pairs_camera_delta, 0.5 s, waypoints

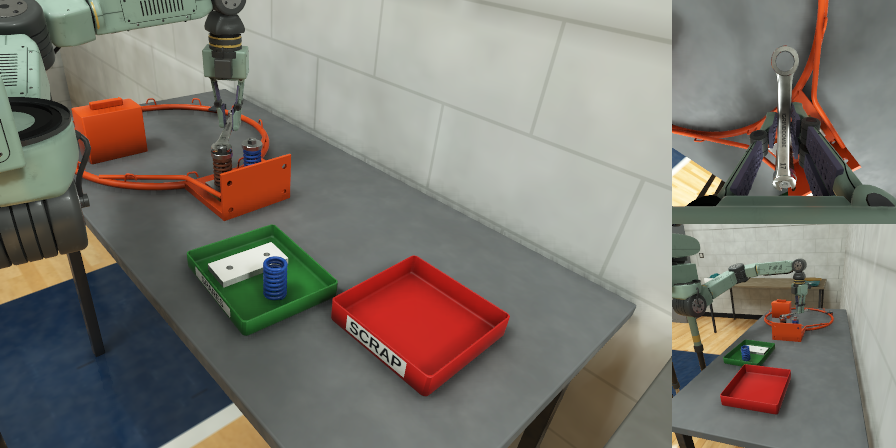R -227 -223 1077, -6 84 54, 100 4 6, 17. Base. Camera 536, 7 -84 -54

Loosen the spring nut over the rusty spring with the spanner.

position x=-48 y=+4 z=-14 rotation rx=+1.4 ry=-20.6 rz=-13.1 grip=-17 | base forward=+0 left=+0 turn_left=+0.0
